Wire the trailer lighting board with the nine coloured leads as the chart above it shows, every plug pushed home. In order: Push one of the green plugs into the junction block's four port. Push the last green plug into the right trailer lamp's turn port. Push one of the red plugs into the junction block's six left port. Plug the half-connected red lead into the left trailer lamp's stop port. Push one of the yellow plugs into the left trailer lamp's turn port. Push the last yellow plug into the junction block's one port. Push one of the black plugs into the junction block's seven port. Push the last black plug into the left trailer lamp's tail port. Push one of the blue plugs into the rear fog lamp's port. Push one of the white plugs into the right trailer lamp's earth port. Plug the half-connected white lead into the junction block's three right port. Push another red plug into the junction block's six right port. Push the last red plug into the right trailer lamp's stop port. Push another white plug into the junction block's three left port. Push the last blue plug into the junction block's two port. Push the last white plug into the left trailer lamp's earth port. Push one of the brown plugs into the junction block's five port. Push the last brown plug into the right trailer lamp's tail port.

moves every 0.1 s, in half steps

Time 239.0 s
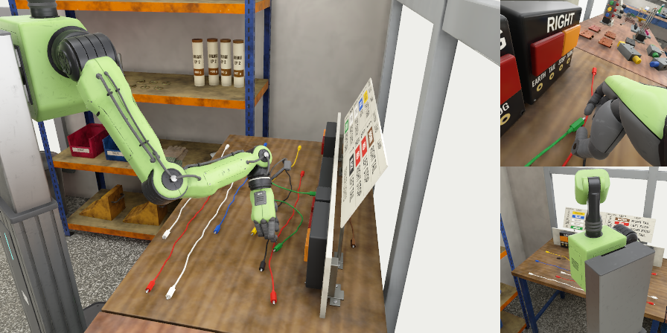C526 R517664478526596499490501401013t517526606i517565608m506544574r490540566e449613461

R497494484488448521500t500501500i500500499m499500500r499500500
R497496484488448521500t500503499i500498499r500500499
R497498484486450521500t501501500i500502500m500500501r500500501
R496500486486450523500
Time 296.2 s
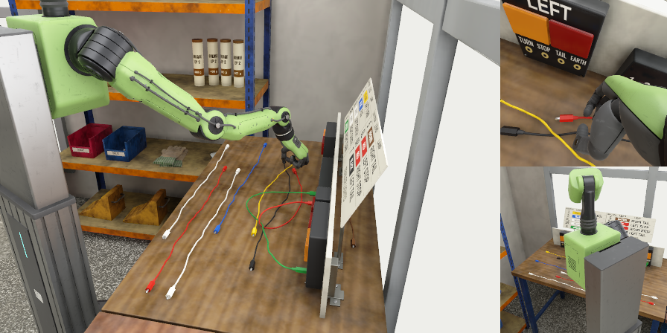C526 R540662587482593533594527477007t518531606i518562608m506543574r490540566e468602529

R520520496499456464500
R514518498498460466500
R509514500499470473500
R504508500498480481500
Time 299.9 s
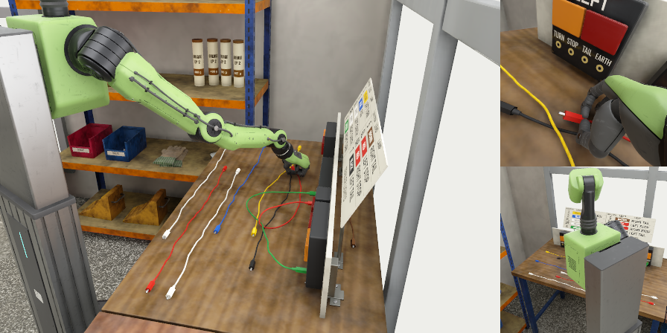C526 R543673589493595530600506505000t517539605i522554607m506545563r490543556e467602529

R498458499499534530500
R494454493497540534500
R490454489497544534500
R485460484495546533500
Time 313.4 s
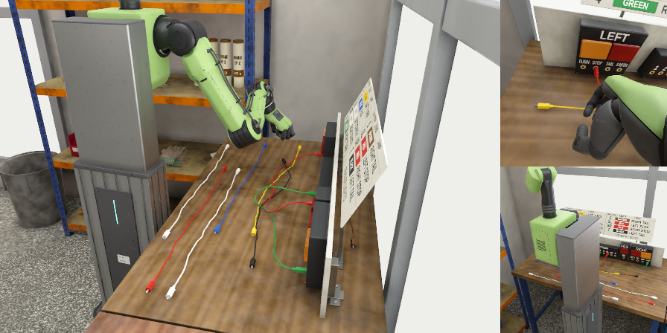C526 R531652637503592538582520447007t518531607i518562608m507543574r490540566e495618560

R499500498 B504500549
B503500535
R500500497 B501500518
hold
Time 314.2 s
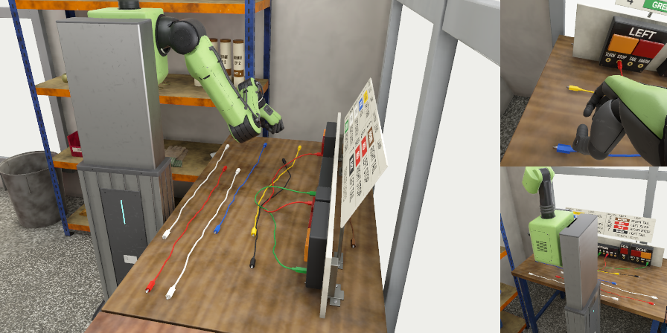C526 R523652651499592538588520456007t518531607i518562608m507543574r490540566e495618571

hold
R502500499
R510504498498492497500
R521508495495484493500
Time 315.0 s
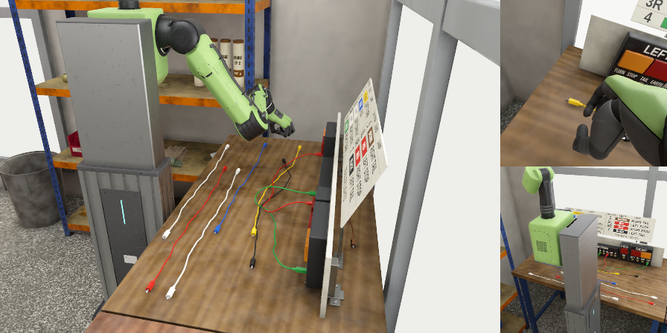C526 R536657647503595530596506471007t518531607i518562608m507543574r490540566e502613566

R579532474485482486500
R569534476488482489500
R547530484493482493500
R529526489497484495500
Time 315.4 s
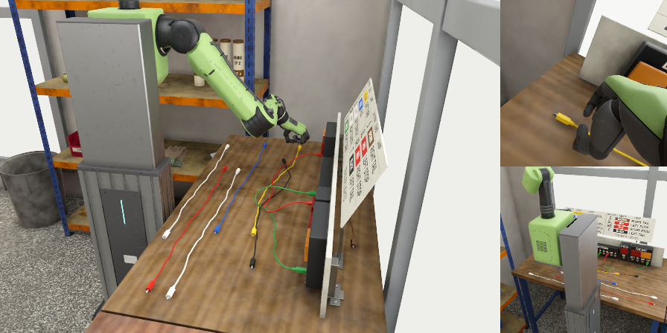C526 R550665642507597522599496484007t518531607i518562608m507543574r490540566e506609563

R514514495499490498500
hold
R500498500500500500500
hold
R500500503
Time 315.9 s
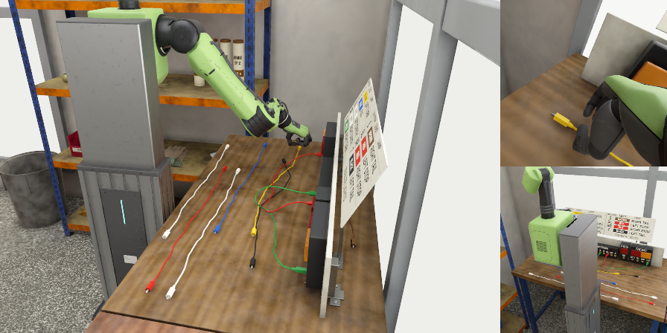C526 R552667642507597522599495489007t518531607i518562608m507543574r490540566e507609562

R500510507501500502500
R502524513502498503500
R504530517501498504500
R503530518502500506500
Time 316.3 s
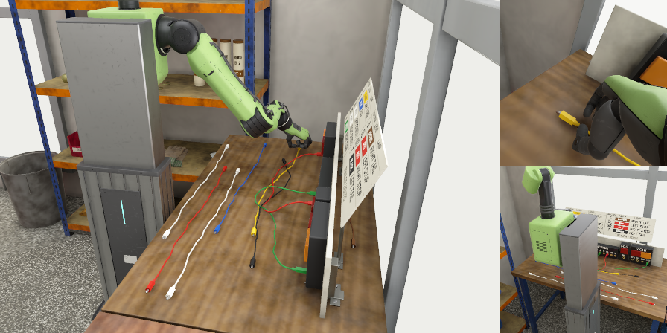C526 R553671644505597523599498490007t518531607i518562608m507543574r490540566e505611565

R500526510
R501518502501500502500
R499510498
R499504498500500500500
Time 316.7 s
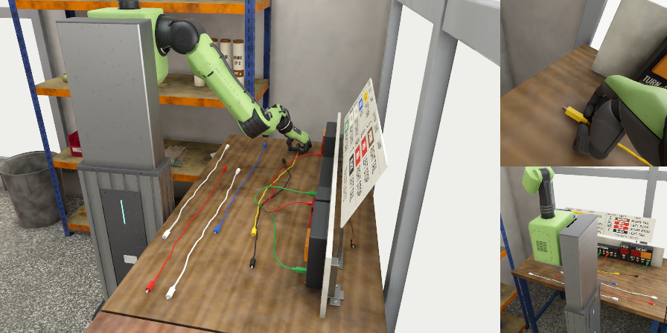C526 R552674645502597524599500490006t518531606i518562608m507543574r490540566e503612567

hold
Rt499503500i500496500
Rt500504500
hold
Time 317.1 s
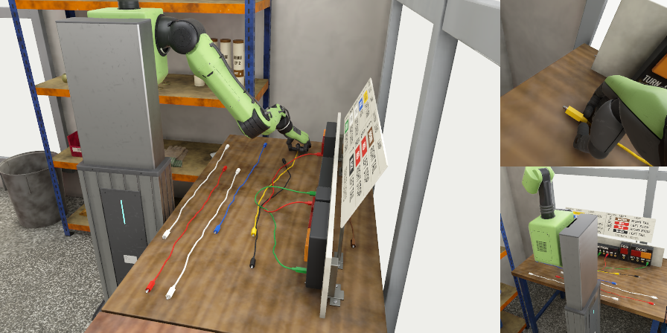C526 R552675645502597524599500490002t518534606i518559608m507543574r490540566e503612567

Rt500501499i500498499
Rt500505497i501494497m500500497r500500497
Rt501509495i502490495
Rt501510495i502490495m500500497r500500497
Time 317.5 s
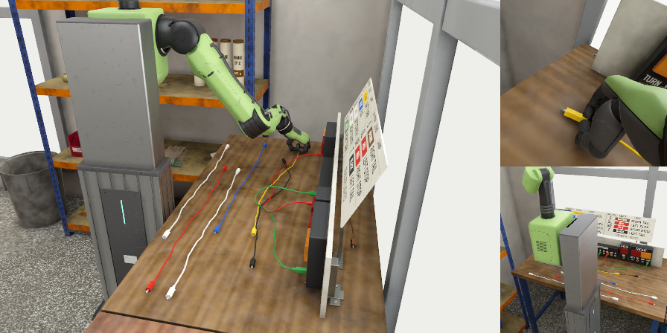C526 R553675645502597523599500490000t518538604i519555605m507543572r490540564e503612567

R500500500t501505498i501495498m500500497r500500497
Rt500502500i500498500m500500497r500500497
Ri500497500m500500497r500500497
Rt500503499m500500497r500500497
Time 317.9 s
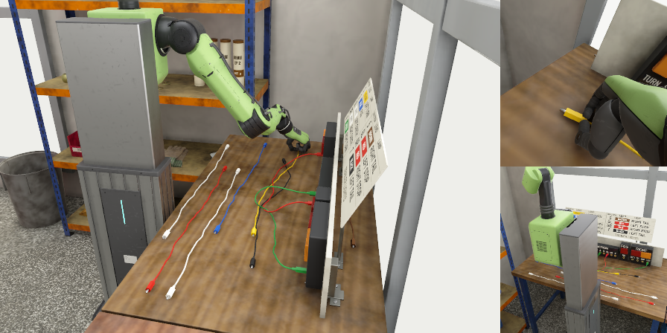C526 R553675645502597523599500490000t518538605i519555606m507544568r490540560e503612567

Rt501505499i501496499m500500497
Rt501506498i501495498m500500497r500501497
Rt501508497i501493497m500500497
Rt501509496i501492496
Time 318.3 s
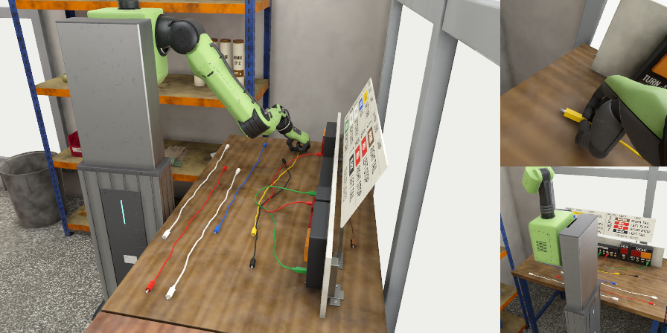C526 R553675645502597523599500490000t518538605i519554607m507544564r490541557e503612567

Rt501510495i502491495m500501498r500501499
Rt501511494i502490494
R500500500m500501499r499502499
R500484503502510499500
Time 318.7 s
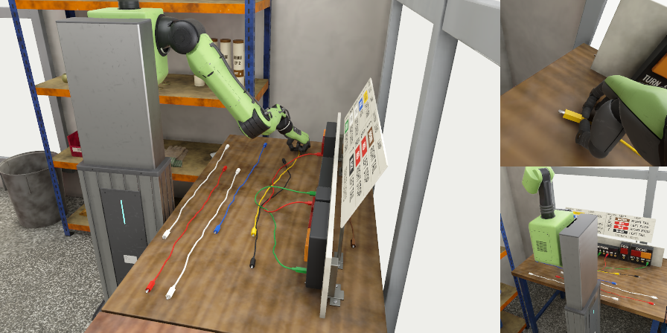C526 R553675645502597523599500489000t517539605i521554607m507545563r490543556e503612567

R500462503504520499500t501509495i500491495
R498444504507534500500t501505498i499494498
R495436506510544500500t501504498i500496498
R493438507512550504500t501505498i500495498
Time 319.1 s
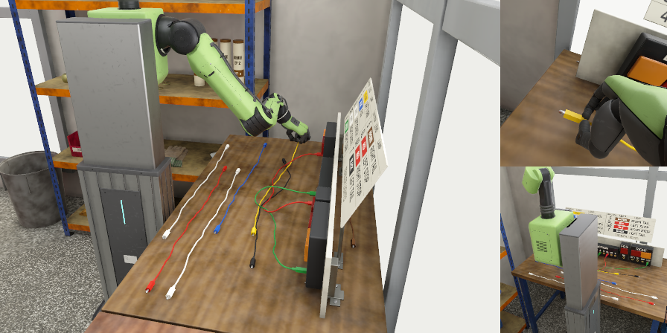C526 R552663646509596528593502463000t517538606i519554608m507545563r489543555e505611569

R492448506512552504500t501507497i501493496
R489460505513554505500t501508496i501492496
R489468505515554504500t502510495i502491495
R489476505513554505500t502511494i502490494
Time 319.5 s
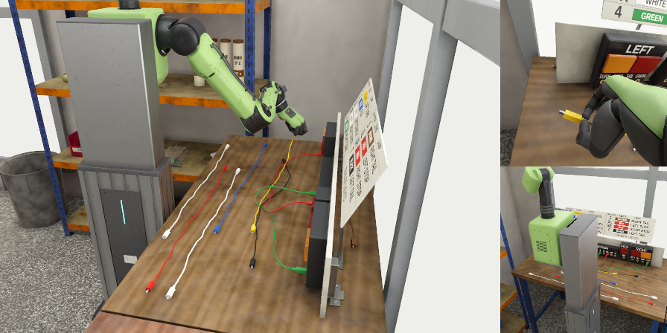C526 R550654648518593533571511431000t517539606i519554608m507545563r489543555e505611577

R491484504512554504500t502507496i502493496
R492490503511552505500t501505498i500495497
R492494503508546504500
R495496503506536501500
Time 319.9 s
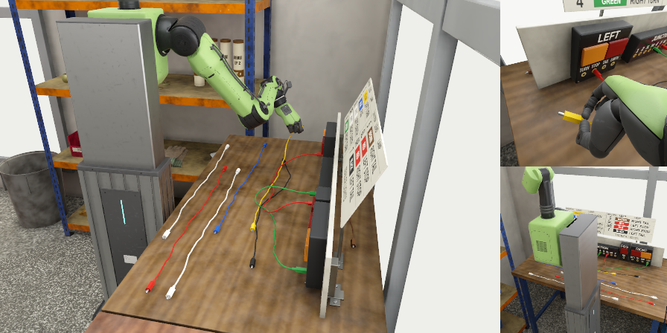C526 R549652648527591531542518411000t517538606i520554608m507545563r489543555e503611586

R498500501503526500500
R499500498501514502500
R500500500500504500500
hold
R500498500
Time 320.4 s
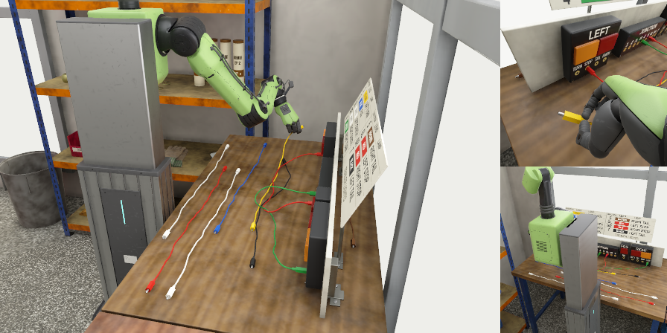C526 R549653648530591530534519408000t517538606i519554608m507545563r489543555e502611589

B500500499
B500500489
B500500474
R500500497 B500500461
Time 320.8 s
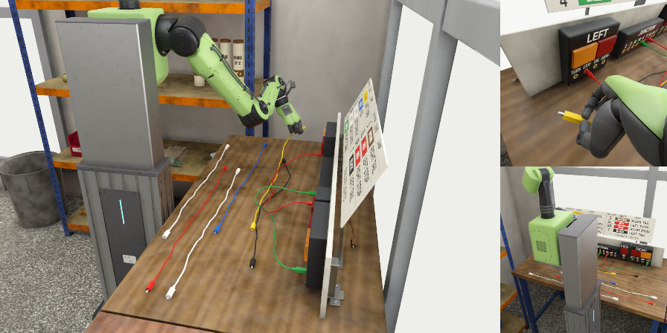C526 R552652644531591529531519407000t517538606i519554608m507545563r489543555e503611586

B500500462
B500500477
hold
R498500504
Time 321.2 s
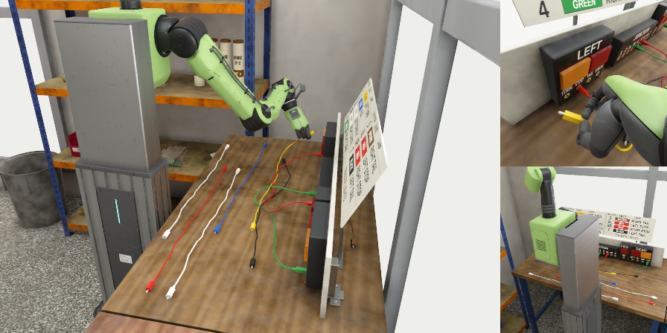C526 R558652632533591526524519405000t517538606i519554608m507545563r489543555e504611578

hold
hold
hold
hold
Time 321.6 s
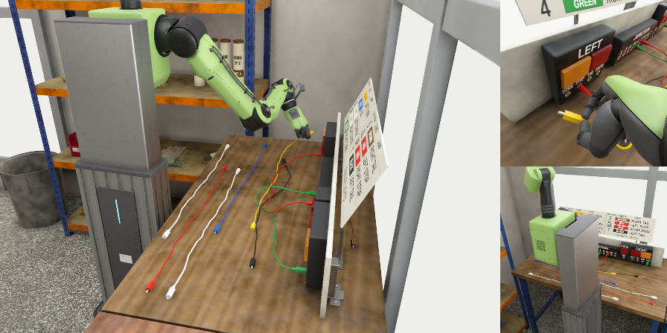C526 R557652633533591526524519405000t517538606i519554608m507545563r489543555e504611579

hold
R499502498502510499500
R499504496505520496500
R501514492505532496500
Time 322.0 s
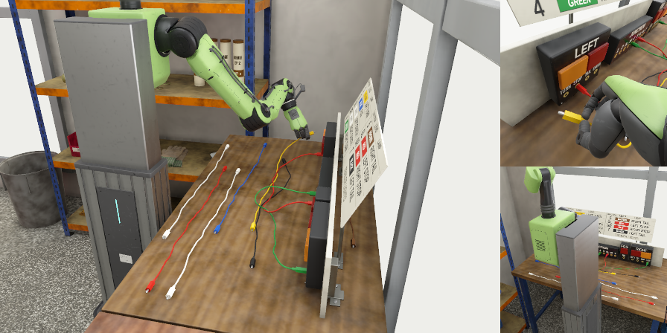C526 R557653633536590525518520404000t517538606i519554608m507545563r489543555e504611580

R505524488502542499500
R508538485495546504500
R510548484489544509500
R503542482483538514500
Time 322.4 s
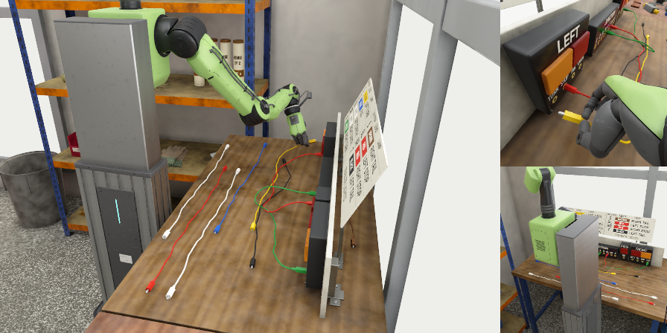C526 R559661629539591511486517402000t517538606i519554608m507545563r489543555e504609589

R493528480482532519500t502507496i501493496
R487514482483524517500t502508496i501492496
R488504486488516513500t501506497i500495497
R492498494494508508500
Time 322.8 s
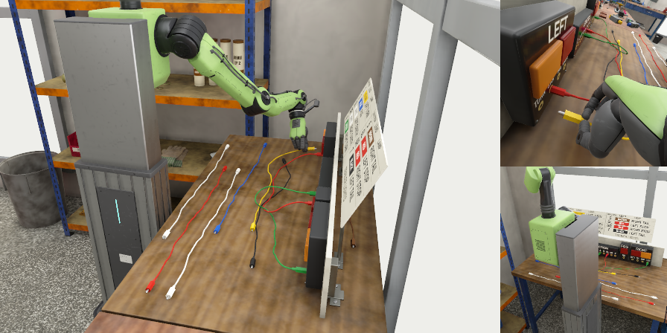C526 R557665625529596493467503406000t517538606i519554608m507545563r489543555e505604599

R497498497
Rt502506497
hold
hold
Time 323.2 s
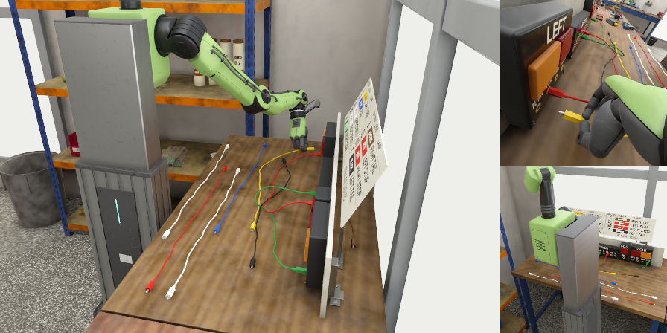C526 R557665624527596492466502406000t517538606i519554608m507545563r489543555e505603600

R510500499500500503500
R518500500501502507500
R523500499501502510500
R521498497502502511500
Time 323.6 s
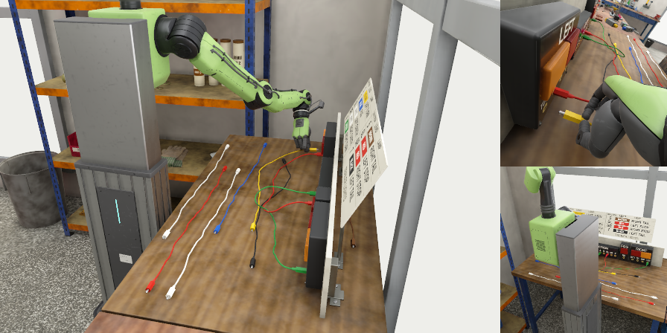C526 R559665624523597492465500406000t517538606i519554608m507545563r489543555e507599603

R519498494502502511500
R515498493504502510500
R513498494502500506500
R512498495503500503500
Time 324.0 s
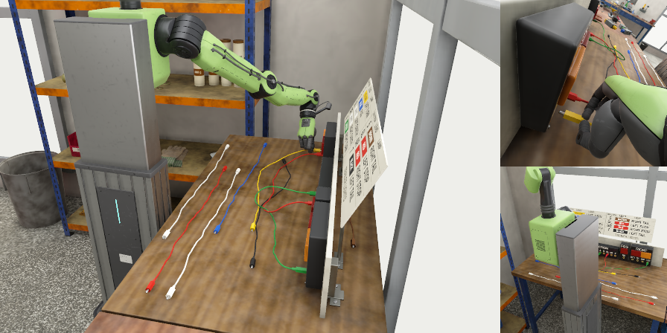C526 R563665623516598493464500407000t517538606i519554608m507545563r489543555e511591608

R513500497503500500500
R513498497504500499500
R509498498
Rt502507496i501493496
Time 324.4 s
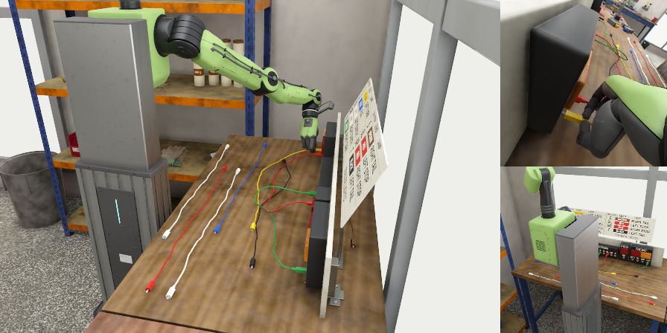C526 R565664623516599495464501407000t516538606i519554608m507545563r489543555e512589609

R506500498t503508496i502492496
Rt503509495i502491495
Rt503511494i502489494
R512500495502500499500t503512493i502488493
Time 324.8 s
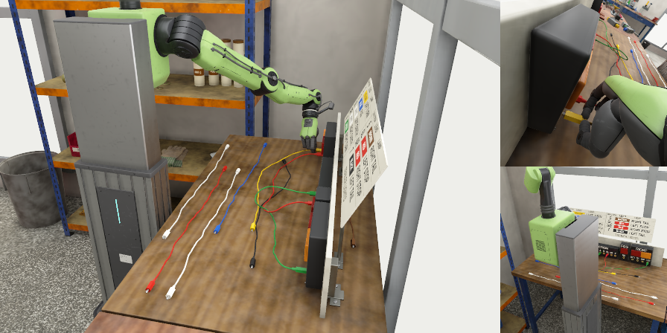C526 R565664623516599496464502407000t516539606i520554608m507545563r489543555e512589609

R519500491502500496500i501488493
R523500490503498495500
R528498489503498495500t504512493
R525498489
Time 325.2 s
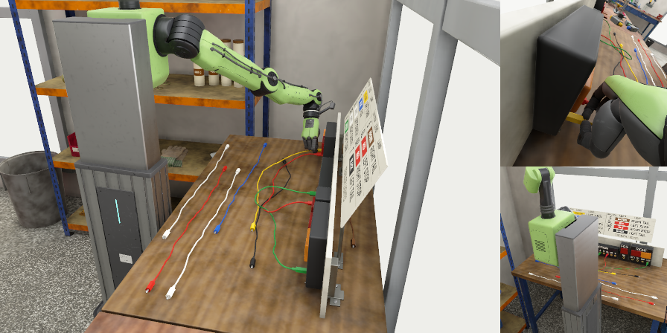C526 R567665622518598497466504406000t515539606i519554608m507545563r489543555e513589608

hold
hold
R512498495501502502500
R503500500501502504500
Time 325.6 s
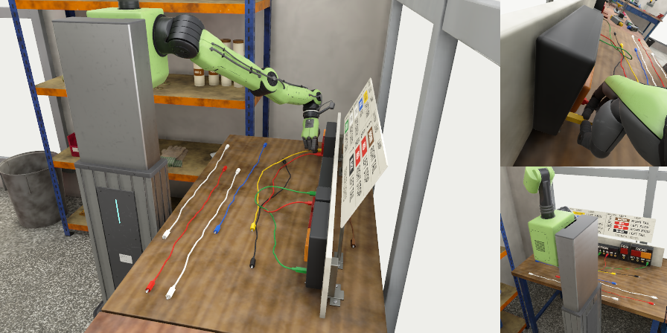C526 R567665622519598497465504406000t515539606i519554608m507545563r489543555e513589608

R500500500t503508495i501492495m500500503r501499502
R498498501500500503500t503501498i500500498m500499506r501499505e498500501
R497498500498500501500t502496500i499506500m499499509r501496508
Rt502495500i499507500m500499505r500498508
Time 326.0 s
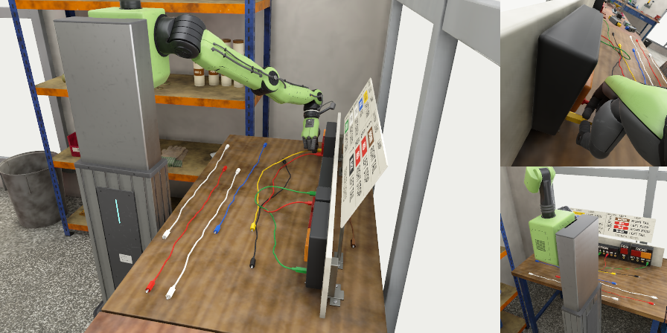C526 R566665622517599496465503407000t517537606i519556607m507544568r490541560e513589608

R500500500t501495501i499506501m500500502
R498500501i500502501m500500502
Rr500500501
Rm500500502
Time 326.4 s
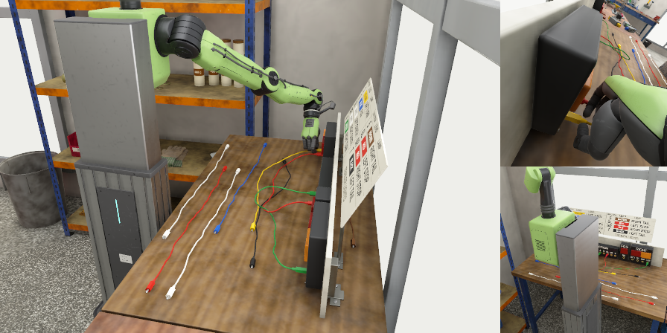C526 R566664622517599496465503407004t518533607i518561608m506543572r490540566e513589608

R501498502499500498500t500494500i499506500m500500502
R501492502499498496500
R501488504498496489500
R500484506498492483500
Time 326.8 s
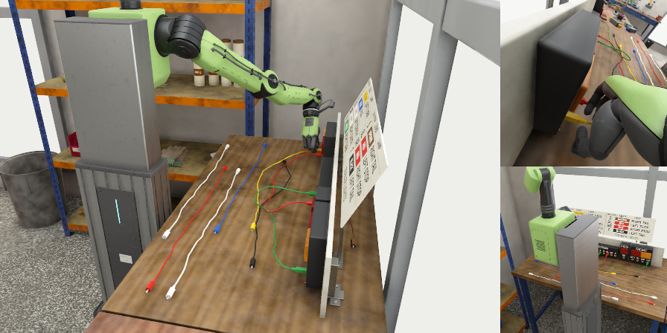C526 R567663623521598496466503406013t517527606i517566608m506543574r490540566e512592606

R497482503500486479500
R493482498503482476500
R485486495507478475500
R478486490509474477500
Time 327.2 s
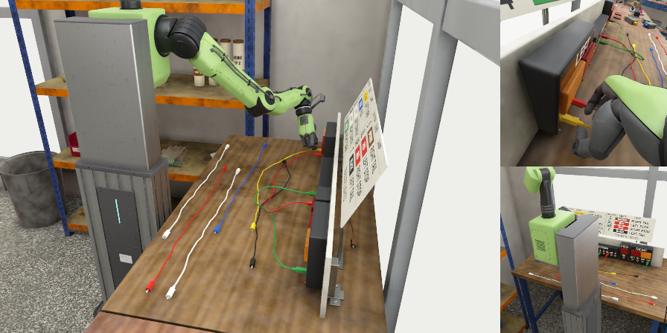C526 R566659623537593502479510403013t518527606i517567608m506543574r490540566e508605591

R468486485509472477500
R459486477510468478500
R444488469508462482500
R432486458507458486500
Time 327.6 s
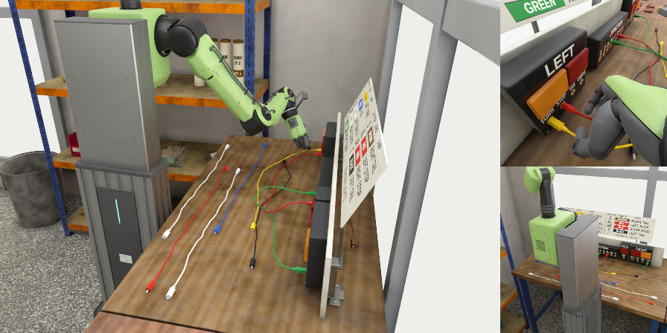C526 R557656619548586518505518402013t518527606i517567608m506543574r490540566e504612569

R424484449502458490500
R422486443499458496500
R433488450494464500500
R454490463493472501500
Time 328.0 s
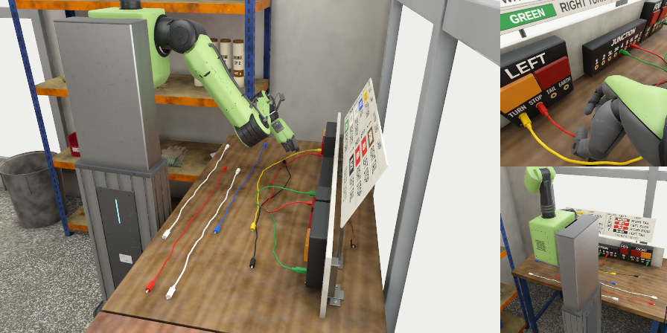C526 R542653608545584532534517408013t518527606i517567608m506543574r490540566e501611545

R476494478493482501500
R491498492
hold
R500500503500500500500
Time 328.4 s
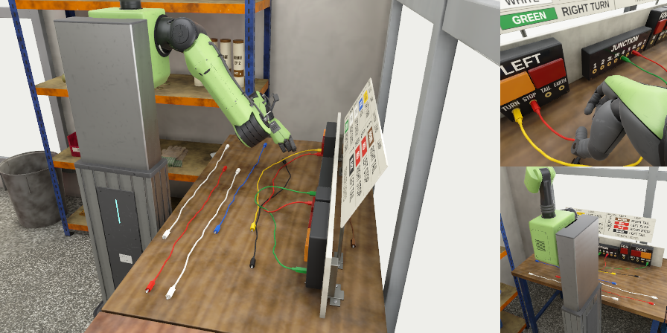C526 R539652605542585533542514410013t518527606i517567608m506543574r490540566e502609540

hold
B503500501
B513500504
B527500509
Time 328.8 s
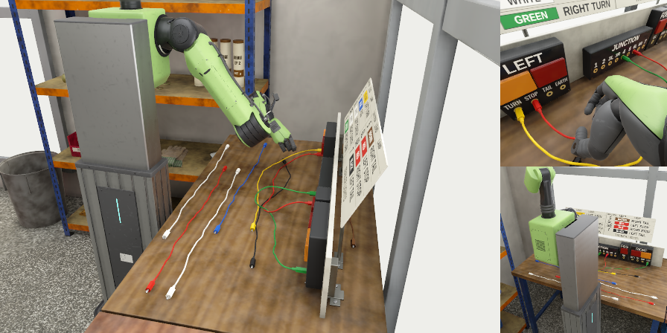C526 R539652607542585533542515410013t518527606i517567608m506543574r490540566e502609542

B541501515
B551501519
B558501520
B562501520
